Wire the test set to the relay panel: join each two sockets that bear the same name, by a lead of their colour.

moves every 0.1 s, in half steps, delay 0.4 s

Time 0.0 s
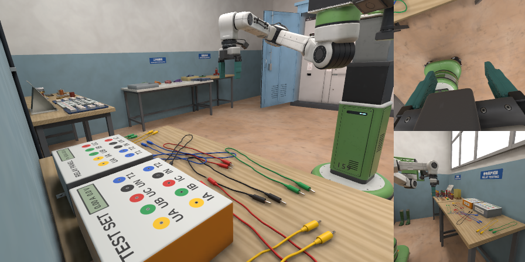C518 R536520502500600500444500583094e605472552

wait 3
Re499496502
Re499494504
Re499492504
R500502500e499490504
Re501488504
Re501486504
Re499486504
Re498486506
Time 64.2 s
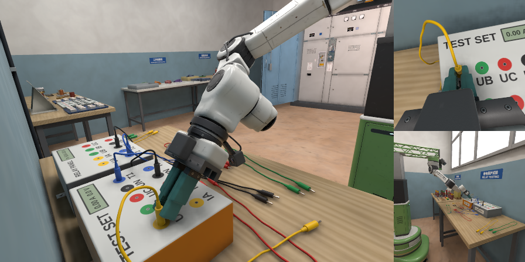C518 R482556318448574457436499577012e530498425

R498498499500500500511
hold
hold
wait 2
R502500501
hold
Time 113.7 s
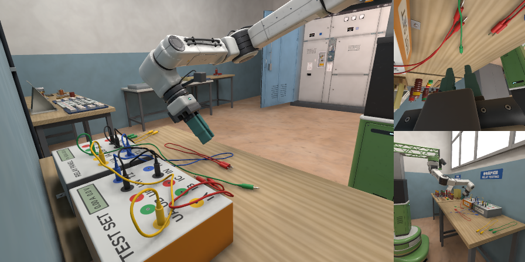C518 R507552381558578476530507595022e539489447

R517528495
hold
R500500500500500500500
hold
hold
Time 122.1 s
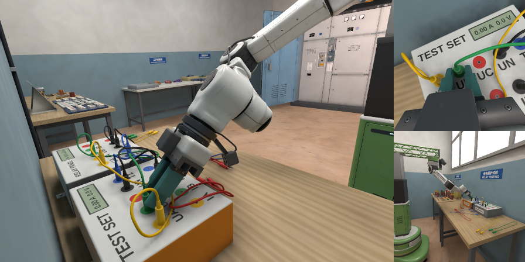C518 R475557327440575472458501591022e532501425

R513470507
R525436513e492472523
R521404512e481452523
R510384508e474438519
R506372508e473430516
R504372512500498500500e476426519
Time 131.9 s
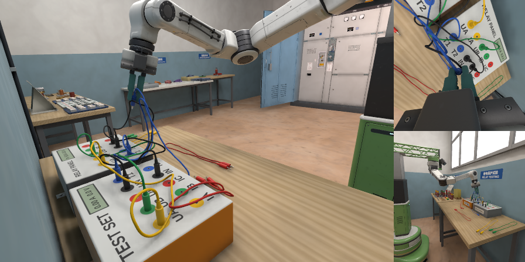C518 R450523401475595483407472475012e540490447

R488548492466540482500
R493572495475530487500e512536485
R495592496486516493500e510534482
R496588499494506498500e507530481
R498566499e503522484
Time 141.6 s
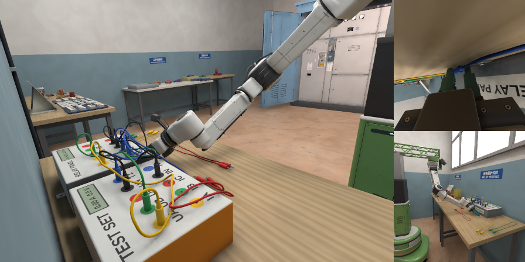C518 R443581426420557521475500403016e560514445

hold
R509466505498502499500
R519432511495504496500
R538408520488510492500
R555404524478518484500
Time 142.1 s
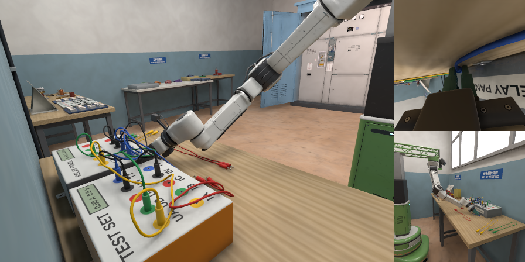C518 R443581426420557521475500403012e560514445

R570404525469524479500
R577410521463528472500
R583416512459532471500
R585416505459532471500
R588418491460532469500e525446538
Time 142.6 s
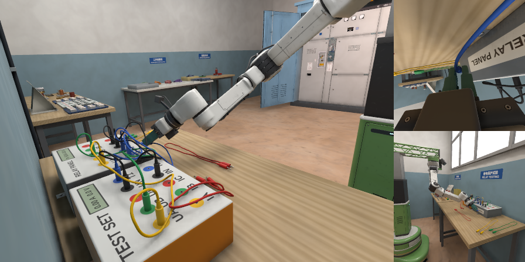C518 R450564429425563521468493406012e565505458

R589422476460532469500
R586426456460532469500
R579430439459532471500
R565438419458532470500
R549446403458532470500
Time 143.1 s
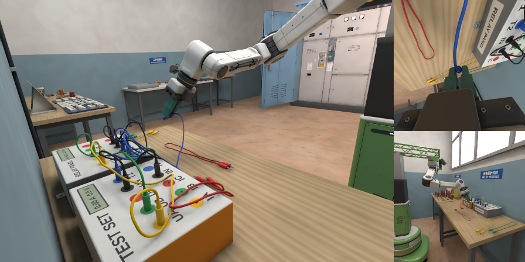C518 R472541432448585512440474424012e574490471

R523458387460532469500e439502474
R498470380460532469500e425508461
R471484379458532470500e421518449
R451496385457532472500e425526442
R438510393459534473500e433532436
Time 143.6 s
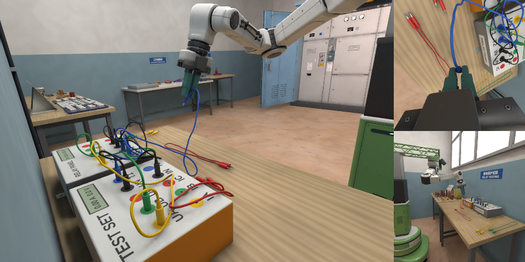C518 R491524414473596490415471456012e573487472

R431524401461532473500e443536433
R429546413466528477500
R431568425474522484500
R443586444484514492500
R460596463492506497500
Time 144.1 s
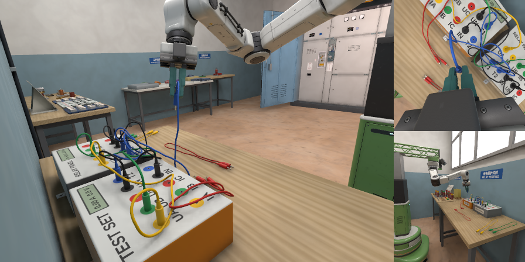C518 R483521384491591460401487492012e553491459

R477588481e496528469
R490570492
R496538501
hold
R499500502
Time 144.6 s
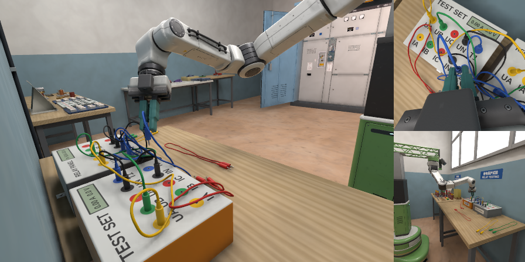C518 R467539366496582443400501509012e544502442

hold
hold
R501506503
R503514503
R503514503
R502510501
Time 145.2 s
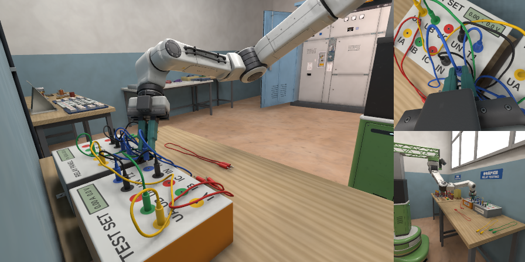C518 R466549365495582443400501509012e544505440

R500510500
R501512498
hold
hold
hold
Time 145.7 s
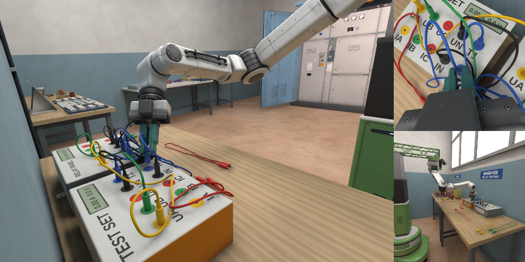C518 R466552366495582443400501509012e545506440

R500512500
R501522503
R501530503
R501532503
R501530503
hold
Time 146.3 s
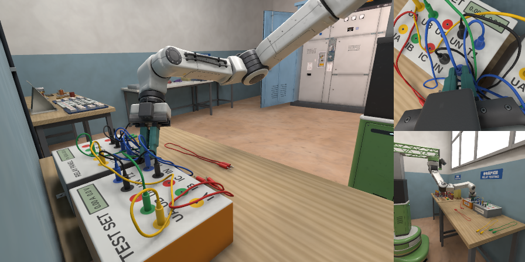C518 R466554366495582442400500509012e546507439

R501512503
R502502501
R502498501
R502496501
hold
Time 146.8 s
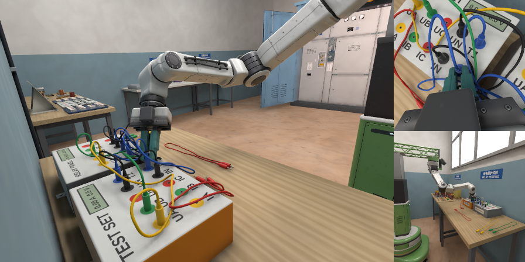C518 R466555366495580441400500509012e547508438

hold
R501498503
R501500503501500498510
hold
hold
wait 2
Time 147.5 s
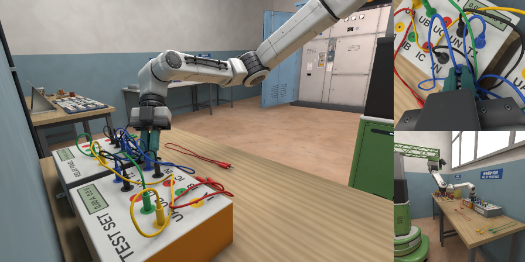C518 R466555366495582443400500509012e546508438

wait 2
R502470511e498484516
R502438524e498472531
R503410529e496464535
R504406525e494462530
R502424530
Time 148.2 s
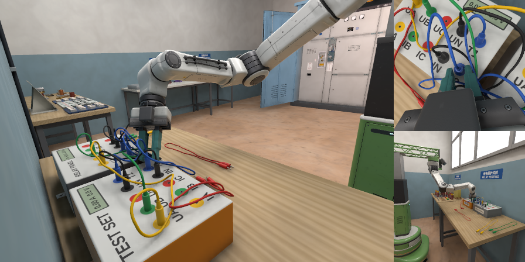C518 R466556366495582443400501509022e546508438

R502452537
R502478524
R501492509
hold
hold
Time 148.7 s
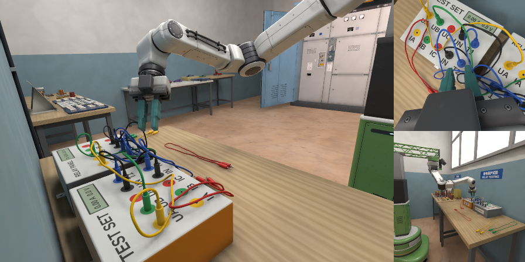C518 R467536373495582443400501510022e545499446

hold
hold
hold
R502502501
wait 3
B500499500
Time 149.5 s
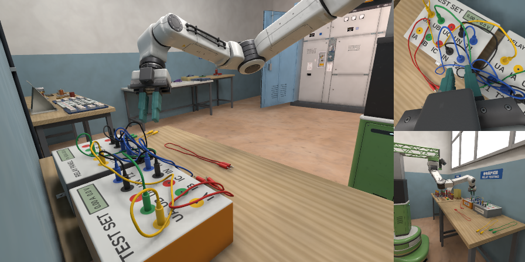C518 R467533376495582443400501509022e546498448

B500495500
B500490500
B500484500
B499479500
B499474500
R500498500 B500469500
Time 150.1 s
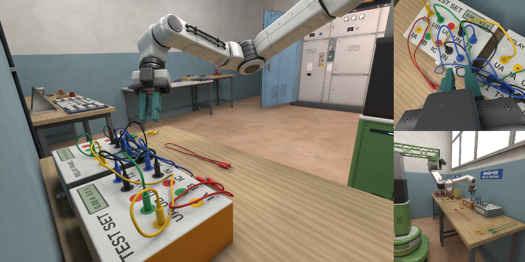C518 R467533377495582443400501509022e546498449

B500464500
B499460500
B499457500
B499454500
B499450501
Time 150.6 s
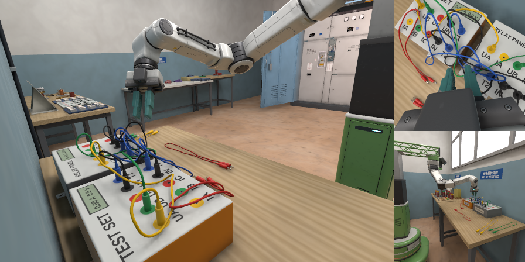C518 R459533389495582443400501509022e539498459

B499448501
B499446500
B499445500
B499444500
B499444500
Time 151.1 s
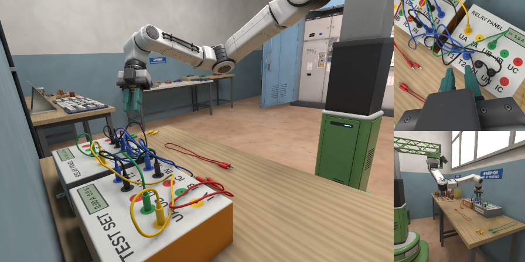C518 R445533410496582443400501509022e525498480

B499445500
B499445500
B499446500
B499449500
B499451500
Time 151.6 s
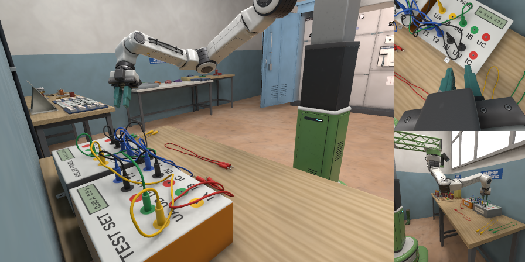C518 R428533436496582443400501509022e508498506

B499454500
B499457500
B499461500
B500465501
B500470500
